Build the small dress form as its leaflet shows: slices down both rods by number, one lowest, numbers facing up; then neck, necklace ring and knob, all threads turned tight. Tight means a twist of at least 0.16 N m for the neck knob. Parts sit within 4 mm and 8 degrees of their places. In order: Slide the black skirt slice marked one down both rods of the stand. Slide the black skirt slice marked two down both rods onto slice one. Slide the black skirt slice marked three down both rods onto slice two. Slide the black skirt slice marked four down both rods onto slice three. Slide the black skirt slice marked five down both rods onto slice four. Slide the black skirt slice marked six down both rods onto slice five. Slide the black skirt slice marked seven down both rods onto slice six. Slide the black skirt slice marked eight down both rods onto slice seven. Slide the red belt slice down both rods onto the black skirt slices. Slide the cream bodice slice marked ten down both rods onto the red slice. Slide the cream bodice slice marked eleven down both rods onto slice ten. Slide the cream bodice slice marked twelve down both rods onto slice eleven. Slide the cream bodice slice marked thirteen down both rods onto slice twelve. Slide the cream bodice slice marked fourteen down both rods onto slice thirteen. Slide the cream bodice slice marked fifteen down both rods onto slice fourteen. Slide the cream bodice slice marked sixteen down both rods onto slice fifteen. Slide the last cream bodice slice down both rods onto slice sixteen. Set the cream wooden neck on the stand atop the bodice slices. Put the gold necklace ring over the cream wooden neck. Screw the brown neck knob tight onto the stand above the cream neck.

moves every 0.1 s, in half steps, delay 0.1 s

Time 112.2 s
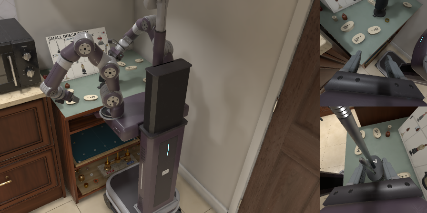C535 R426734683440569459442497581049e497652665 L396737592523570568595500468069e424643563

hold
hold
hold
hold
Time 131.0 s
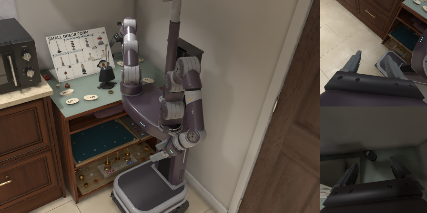C535 R433736784459578547575500566090e465668692 L509737496432570523532500595069e536643524

R489462476501492501500
R479460472503492503500
R484472476501494501500
R494488489
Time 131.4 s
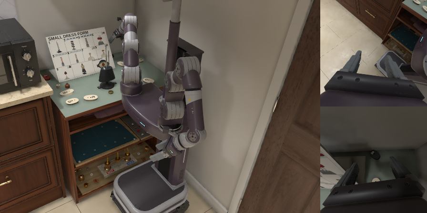C535 R431727779455576546571500570090e466661687 L509737496432570523532500595069e536643524

hold
hold
hold
hold
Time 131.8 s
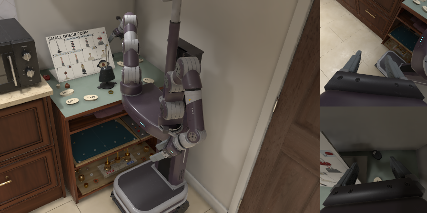C535 R430726778454577545570500571090e466661686 L509737496432570523532500595069e536643524

R509504511501496501500
R515514528504494504500
R499532542507490507500
R475550548509484511485
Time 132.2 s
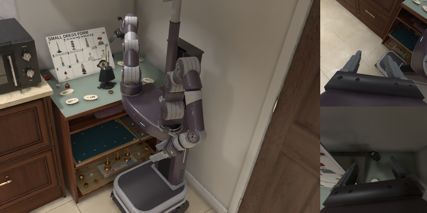C535 R432728782452575545568500573090e467664689 L509737496432570523532500595069e536643524

R452570545510480515500
R445576539512480517500
R458560524510486512500
R478540512506492508500
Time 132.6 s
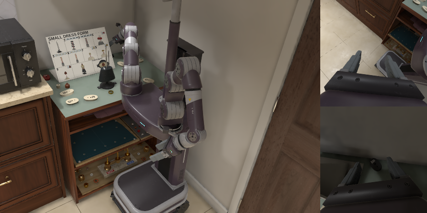C535 R423743791439567542557501582075e466682700 L509737496432570523532500595069e536643524

R487542505504496504500
R489554503503498503500
R490538502503500503500
hold
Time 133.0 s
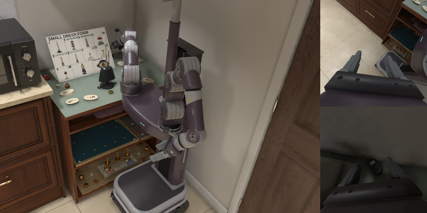C535 R420753793436565541554500584075e465692704 L509737496432570523532500595069e536643524

hold
R501496496
hold
hold
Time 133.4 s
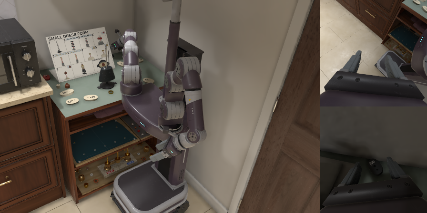C535 R420753793436564542555500584075e465693704 L509737496432570523532500595069e536643524

hold
R494516500
R489534503500502500500
R486544503
R487542505500502500500
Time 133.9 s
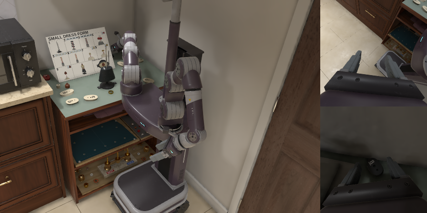C535 R419758793436564542555500583075e464696705 L509737496432570523532500595069e536643524

R493532502
R496518499
R500506497
R500500497
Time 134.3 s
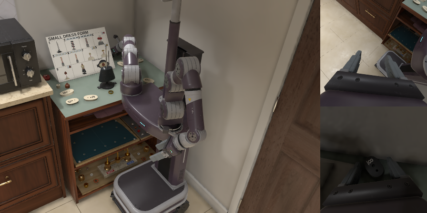C535 R417765794436564542555500583075e463703706 L509737496432570523532500595069e536643524

hold
R500498497500500500460
R500498497500500500460
R500498497500500500460
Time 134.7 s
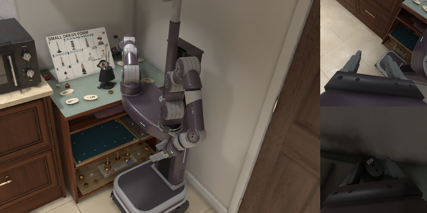C535 R417765794436564543556500583054e463703706 L509737496432570523532500595069e536643524

R499502499500502500460
R496508504500502500490
R495510506499502499490
R497510506499502499490
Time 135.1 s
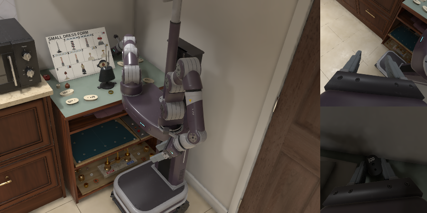C535 R418764793436564542555500584044e463702706 L509737495432570523532500595069e537643524

R497510506500502500490
hold
hold
hold
R495510506501502499514
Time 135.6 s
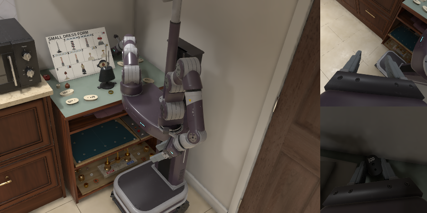C535 R418764793436564542555501584044e463702706 L509737495432570523532500595069e536643524

hold
R496504504500502500500
R499498499500500500500
R498498496
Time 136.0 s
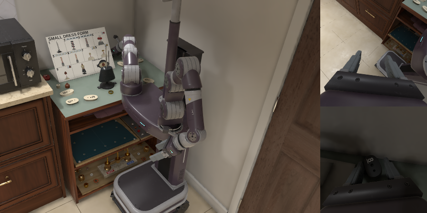C535 R417765794436564543556500583058e463702706 L509737496432570523532500595069e536643524

hold
hold
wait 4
R493498496500484500500
R487498496499470501460
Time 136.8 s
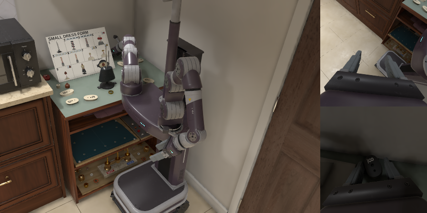C535 R417765794436564543555500583058e463702706 L509737496432570523532500595069e536643524

R493500496499478501460
R500500497500492500460
R500500497501498501490
R500500497500500500490
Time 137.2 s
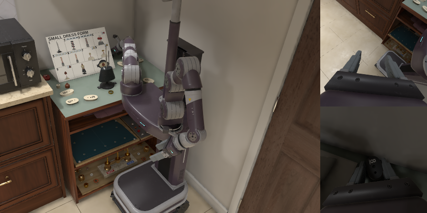C535 R416765794431565533543500590046e464715707 L509737496432570523532500595069e536643524

R500500497500500500490
hold
hold
hold
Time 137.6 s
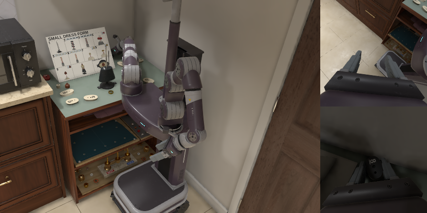C535 R416765793431564533542500591046e464715707 L509737496432570523532500595069e536643524

hold
R504482493
R508460486
R516436477498496496500
R524424468498492487500
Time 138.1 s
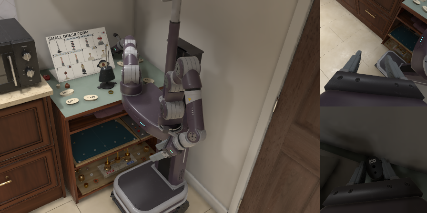C535 R417760792431564533543500590046e465708707 L509737496432570523532500595069e536643524

R531414461498486482500
R534408452498482479500
R535410445498482479500
R536412441498480479500
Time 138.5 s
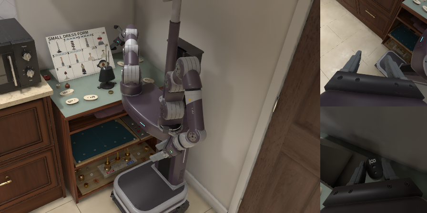C535 R424742784437573526533495594046e466688703 L509737496432570523532500595069e536643524

R535416434498480479500
R532416428497480480500
R522422421494478486500
R513426416495476490500
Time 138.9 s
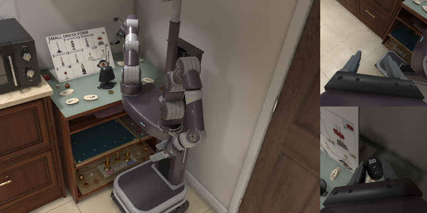C535 R431725770444581517519492598046e468669694 L509737496432570523532500595069e536643524

R501432408494474495500
R493436403493472499500
R487442400492470503500
R485446399490470507500
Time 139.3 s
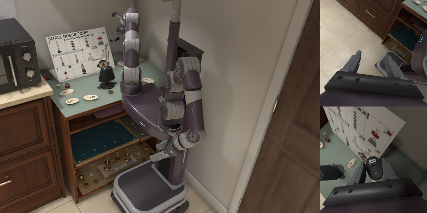C535 R431712751444583505501495600046e469656682 L509737496432570523532500595069e536643524

R485448396490470510500
R487448394489468512500
R489450391491466513500
R492450391491468516500
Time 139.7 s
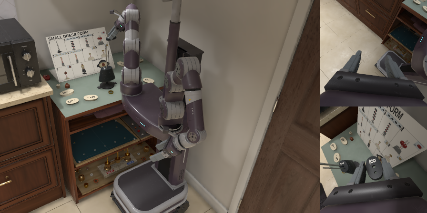C535 R428702729440579487479500598046e469647670 L509737496432570523532500595069e536643524

R495450391491468516500
R502454398491470516500
R506466426492478512500
R508478453495486509500
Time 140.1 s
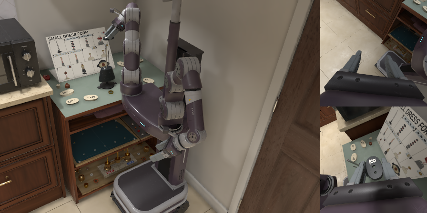C535 R428693707436571470459501591046e470641659 L509737496432570523532500595069e536643524

R519478460495488511500
R530476457493488513500
R523484470496492507500
R508494488
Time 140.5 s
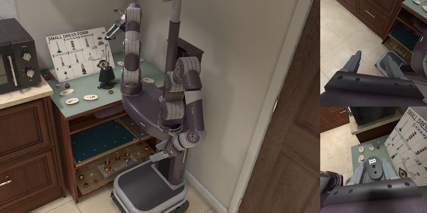C535 R432688698433564463452501588046e472639654 L509737496432570523532500595069e536643524

R499498499500498500500
hold
hold
hold
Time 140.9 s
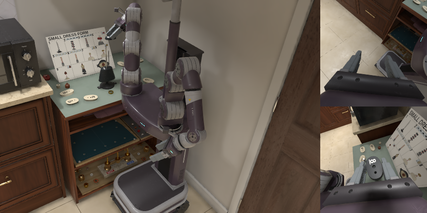C535 R432688698434564462451501587046e472639653 L509737496432570523532500595069e536643524

R495500482
R486500462
R480504445
R478508438
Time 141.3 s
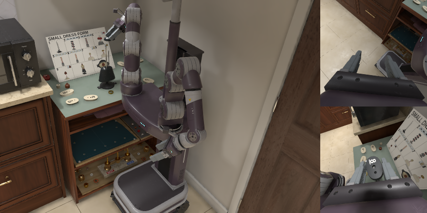C535 R431689693433564462451500587046e472638650 L509737496432570523532500595069e536643524

R484508455
R491506478
R495512490
R497516492
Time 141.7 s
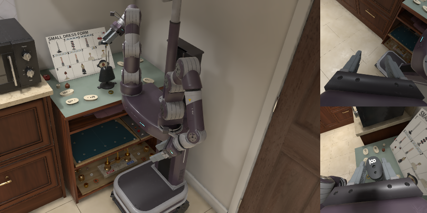C535 R428691685433564462451500587046e472636642 L509737495432570523532500595069e536643524

R497512494
hold
hold
hold
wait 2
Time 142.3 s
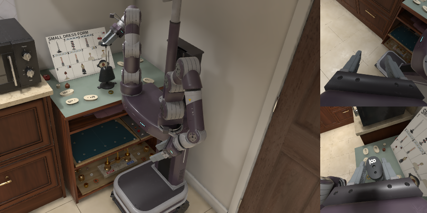C535 R427693684433564462451500587046e472636641 L509737496432570523532500595069e536643524

hold
R499500501
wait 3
R499500499
R497500497
R497502497
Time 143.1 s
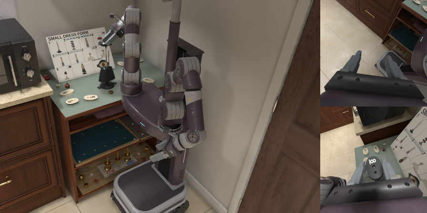C535 R427693684433564462451500587046e472636642 L509737496432570523532500595069e536643524

R497506497
R499512499
R500514500
R500510500
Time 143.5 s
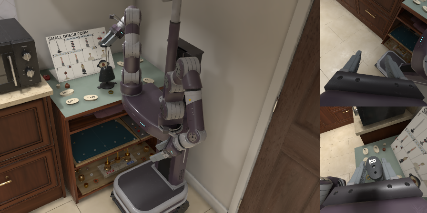C535 R427695684433564462451501587046e472636642 L509737495432570523532500595069e536643524

hold
hold
hold
R499512499
R499524499
